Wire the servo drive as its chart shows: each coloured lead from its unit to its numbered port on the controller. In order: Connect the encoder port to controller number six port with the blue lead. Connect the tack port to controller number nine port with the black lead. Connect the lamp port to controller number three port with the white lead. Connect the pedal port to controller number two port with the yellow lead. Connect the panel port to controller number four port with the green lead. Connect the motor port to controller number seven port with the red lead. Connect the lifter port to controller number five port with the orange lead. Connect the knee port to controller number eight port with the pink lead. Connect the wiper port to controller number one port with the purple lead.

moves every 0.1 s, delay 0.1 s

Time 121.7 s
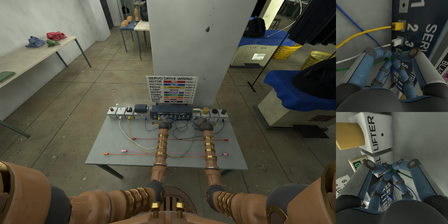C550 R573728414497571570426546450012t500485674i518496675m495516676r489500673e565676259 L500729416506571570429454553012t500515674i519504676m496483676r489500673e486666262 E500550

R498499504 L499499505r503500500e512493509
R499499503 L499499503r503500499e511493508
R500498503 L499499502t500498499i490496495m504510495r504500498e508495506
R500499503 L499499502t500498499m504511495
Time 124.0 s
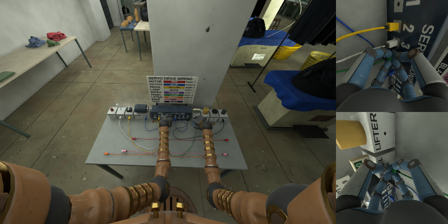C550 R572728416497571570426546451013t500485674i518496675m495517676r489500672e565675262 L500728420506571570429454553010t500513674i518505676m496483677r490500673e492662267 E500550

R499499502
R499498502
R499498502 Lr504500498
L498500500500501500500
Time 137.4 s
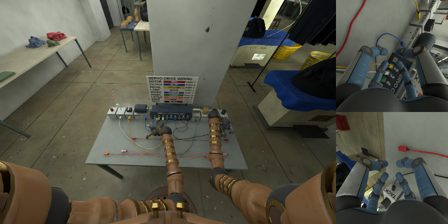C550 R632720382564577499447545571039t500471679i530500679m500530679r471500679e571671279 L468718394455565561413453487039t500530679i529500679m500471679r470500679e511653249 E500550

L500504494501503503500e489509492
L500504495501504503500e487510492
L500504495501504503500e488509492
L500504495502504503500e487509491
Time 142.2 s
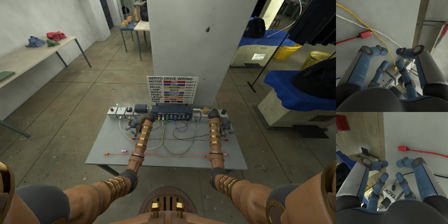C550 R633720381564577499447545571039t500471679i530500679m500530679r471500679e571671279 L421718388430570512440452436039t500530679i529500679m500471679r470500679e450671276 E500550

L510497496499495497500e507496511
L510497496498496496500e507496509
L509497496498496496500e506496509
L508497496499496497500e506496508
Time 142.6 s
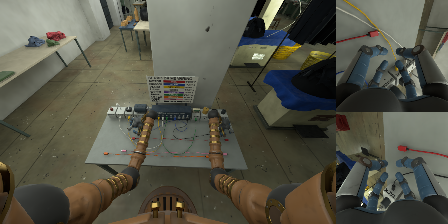C550 R633720381564577499447545571039t500471679i530500679m500530679r471500679e571671279 L426717386433574506443454432039t500530679i529500679m500471679r470500679e453670279 E500550

L507498497499497498500
L506498497499498499500
L504498498499498499500
L503499498
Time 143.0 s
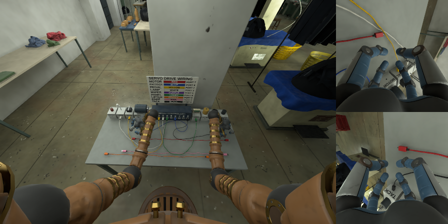C550 R633720381564577499447545571039t500471679i530500679m500530679r471500679e571671279 L429717385435576502444454431039t500530679i529500679m500471679r470500679e454669281 E500550

L501499498500499499500
hold
hold
hold
R502503491 L496505490
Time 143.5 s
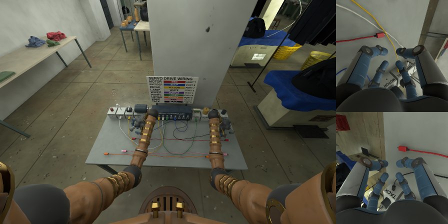C550 R633720381564577499447545571039t500471679i530500679m500530679r471500679e571671279 L430716385436577501445455430039t500530679i529500679m500471679r470500679e455669282 E500550

R505508482500499500500 L492512481500501500500
R507512475 L488519474
R506515473500498499500 L488523473500501500500
R504518480 L491524480
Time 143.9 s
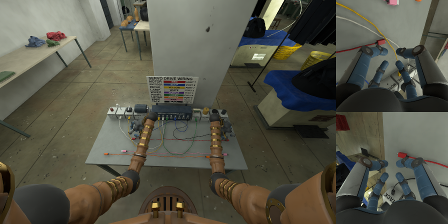C550 R634723376564577499446545571039t500471679i530500679m500530679r471500679e570673272 L428720379436577501444454431039t500530679i529500679m500471679r470500679e452672274 E500550

R503517489 L495522490500501500500
R501515496 L498519496
R500513499 L500514499
R499509499500499500500 L500509499
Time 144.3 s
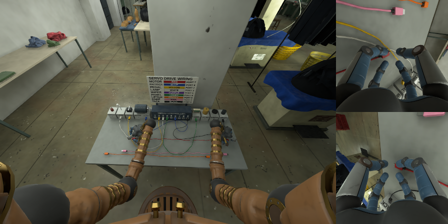C550 R637731370564577500445546570039t500471679i530500679m500530679r471500679e570674267 L425731373436576502443454431039t500530679i529500679m500471679r470500679e450674269 E500550

R499506498t500503500i498500500m500497500r503500500 L499506499t500497500i497500500m500502500r503500500
R499504498t500509500i492500500m500491500r508500500 L499505498t500491500i491500500m500508500r509500500
R499503499t500511500i489500500m500488500r511500500 L500503499t500488500i488500500m500512500r512500500
Rt500502499i498500499m500497499r503500499 Lt500497499i496500498m500504499r505500498
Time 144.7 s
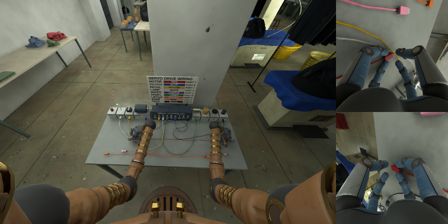C550 R636735369564577501445546570033t500474679i528500679m500527679r473500679e569674267 L425735373436576502443454431033t500526679i526500679m500473679r473500679e450674269 E500550

Rt500503498i494500497m500493496r506500497 Lt500496497i492500495m501507496r508500495
R500499499t500505496i490501494m501489493r509500494 L499500499t500495495i488499492m501511493r510500493
R500498499t500509495i487501493m501486492r512500493 L499499499t500492496i487499493m501513493r511500494
R499494499r509500495 L500494499t500495497r507500496
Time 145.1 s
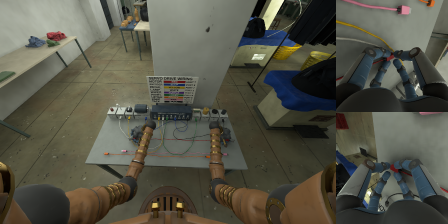C550 R636735369564577501445546570019t500481677i522498677m499520677r482500676e569674267 L425736373436577502443454431019t500518676i519503677m498480677r484500675e450673269 E500550

R498488499t500503499m503491495r504500498 L500489499t500498499m504509495
R498482499 L501483499r502500499
R497479499 L502479499
R498485499 L501485499
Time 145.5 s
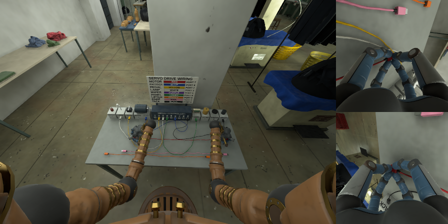C550 R636731369564577501445546570011t500487674i519496676m496517676r489500673e569674266 L425731373436577502443455431012t500514674i517505676m496482676r489500673e450674268 E500550

Rt500500499
hold
hold
hold
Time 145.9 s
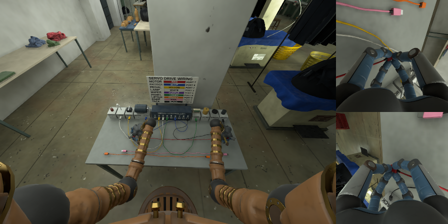C550 R635727370564577501445546570011t500487674i519496676m496517676r489500673e569674266 L426728373436577502443454431012t500514674i517505676m496482676r489500673e450674268 E500550

hold
hold
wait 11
R495491508500495500500 L500497503500505500500
R488484519501490500500 L500494507501511500500
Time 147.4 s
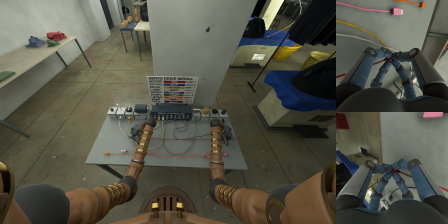C550 R635727370564577501444546569011t500486674i519496676m496517676r489500673e569674266 L426727373436577503443454432012t500514674i517505676m496482676r489500673e450674268 E500550

R474479527502484500500 L499491511501517500500
R460478530501479499500 L499489514502521500500
R451481527501477499500 L500488515502523500500
R446487524502477500500 L500489516502524500500
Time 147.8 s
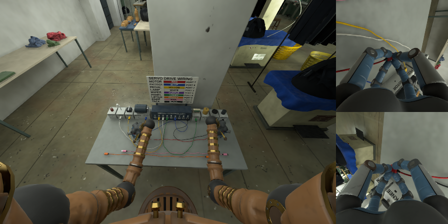C550 R621718383562576520428545552011t500486674i519496676m496517676r489500673e568674266 L426723379439576521426455449012t500514674i517505676m496482676r489500673e448675263 E500550

R443492520502477500500 L500490517502524501500
R443495517502477500500 L500490517503524501500
R442498515502477500500 L500490518503524500500
R443499513502477500500 L500492518502524500500
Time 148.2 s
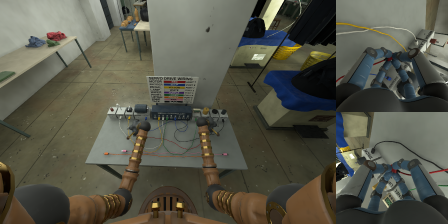C550 R596715393551575541414545525011t500486674i519496676m496517676r489500673e565675261 L427719388450575543413455478012t500514674i517505676m496482676r489500673e446676256 E500550

R442502512502476500500 L500494519502524500500
R442503512502477500500 L500496519502524500500
R441505511502477500500 L500499519502524500500
R442506511502477500500 L500501520503524499500
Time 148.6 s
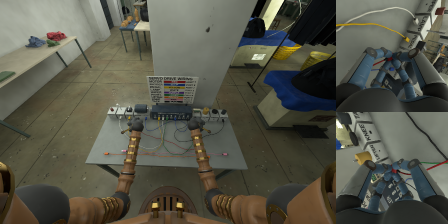C550 R570716399534574558411545494011t500486674i519496676m496517676r489500673e562676256 L428717398469574559411455510012t500514674i517505676m496482676r489500673e444676253 E500550

R442508510502476501500 L501505519503524499500
R444509510502477501500 L500508517502524500500
R448511509502479501500 L500510514502523500500
R454510508502481501500 L499511512503520499500
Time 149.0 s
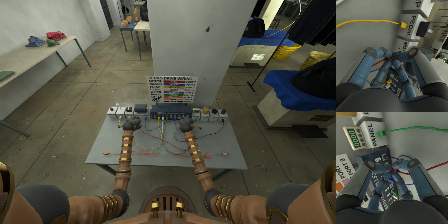C550 R543720405512572568418546465011t500486674i519496676m496517676r489500673e561676256 L429720407492573568420454540012t500514674i517505676m496482676r489500673e443676254 E500550

R466508506501485500500 L500509508502515499500
R479505503501490500500 L500506504501509500500
R491503501501495501500 L501503501501505500500
R498500499
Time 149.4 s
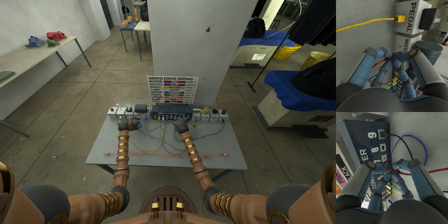C550 R529724407499571570427547451011t500486674i519496676m496517676r489500673e561676258 L429724410506571570429453553012t500514674i517505676m496482676r489500673e442676257 E500550

R501499499
hold
hold
hold
R501499499
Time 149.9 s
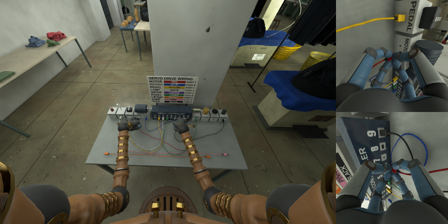C550 R529724407498571570427547451011t500486674i519496676m496517676r489500673e561676258 L429724410507571570430453554012t500514674i517505676m496482676r489500673e442676258 E500550

R502499499 L501498499
hold
hold
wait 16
R505505508 L496505509
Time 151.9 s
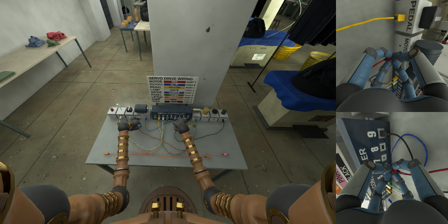C550 R529724407498571570427547451011t500486674i519496676m496517676r489500673e561676258 L429724410507571570430453554012t500514674i517505676m496482676r489500673e442676258 E500550

R509511517 L493510518499499500500
R507511520 L495510520
R503507517 L499507516
R501502511 L500503511
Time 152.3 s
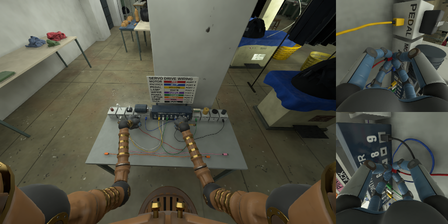C550 R532728413498571570427547451011t500486674i519496676m496517676r489500673e561675263 L427728417506572569429454554012t500514674i517505676m496482676r489500673e442675265 E500550

R501500507 L500499508
R501499505 L500498504
R500499503 L501499503
R500499502 L501499503
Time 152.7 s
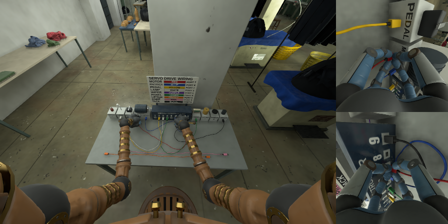C550 R532729418498571570427547451011t500486674i519496676m496517676r489500673e562674268 L427729421506572569429454554012t500514674i517505676m496482676r489500673e443674269 E500550

R500499502 L500499503
R501499502 L500499502
R501498502 L500499502
hold
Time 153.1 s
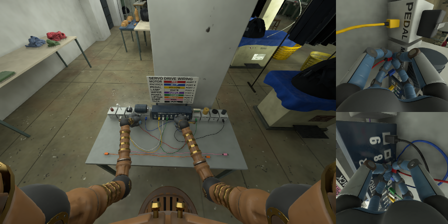C550 R532729419498571570427547451011t500486674i519496675m496517676r489500673e562674269 L427729422506572569429454554012t500514674i517505676m496482676r489499673e443673271 E500550

hold
hold
hold
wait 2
R500500502507501501500 L501501502507499499500
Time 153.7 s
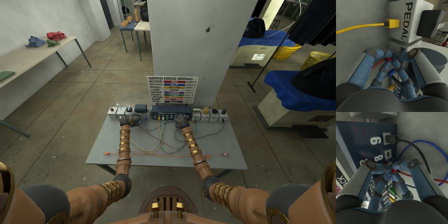C550 R532729419498571570427546451011t500486674i519496675m496517676r489500672e562674270 L427729423506572569429454554012t500514674i517505676m496482676r489499673e443673271 E500550

R500501503513501502500t500505497i485504492m504485491r508500495 L502502502513499497500t500495497i484495491m504515491r509501495
R500502501514501502500t500509495i481504489m504480488r512500492 L501502501514499497500t500492495i480495488m504520488r513501492
R501501502513501502500i481504489r513500492 L501500503513499498500
R501501504510501501500i481505489 L501501505510499499500r513501492
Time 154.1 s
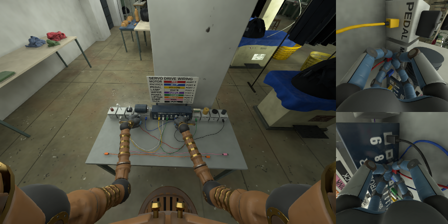C550 R532729420498563578425550457009t500488673i517495675m496516675r490500672e561675264 L427729423507563577427450548010t500512673i516505675m496483675r490499672e442674266 E500550

R500501506506500500500t500507496m504481488 L501501507506499499500r512501492
R501501507505500500500i481506489 L501501508505500499500
R501501508505501500500 L501501507505500500500
R501500507501501500500r512499492 L502500505501500500500
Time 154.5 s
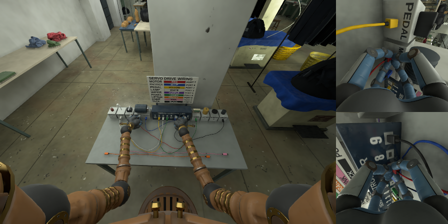C550 R532729422497553585424554464006t500490673i516494674m496515675r491501672e561675263 L427729426507553585426446540007t500511672i515506674m496484675r491499672e442675265 E500550

R501498506497500500500 L501499506496500500500
R501498506497500500500
L501500505
hold
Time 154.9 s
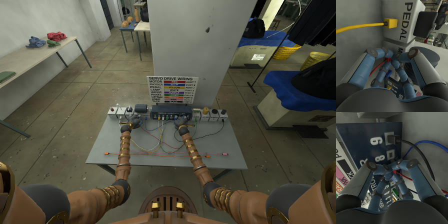C550 R532729422497555584424553462006t500490673i516494674m496515675r491501671e561675265 L427729426507555583426447541007t500511672i515506674m496484674r491499671e442675266 E500550

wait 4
R500499500 L501500501
R500499497 L501500497
R500499497m504480488
hold
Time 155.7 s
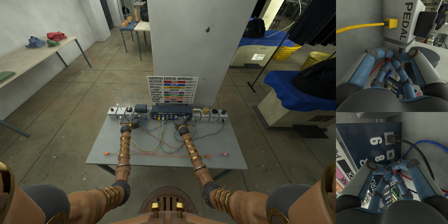C550 R532729421497555584424553463006t500490673i516493674m496515675r491501672e561675263 L427729425507555583426447541007t500511672i515507674m496484674r491499672e442675264 E500550

Rr513499492
hold
Rt500507496i481507489
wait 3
Rt500508495
hold
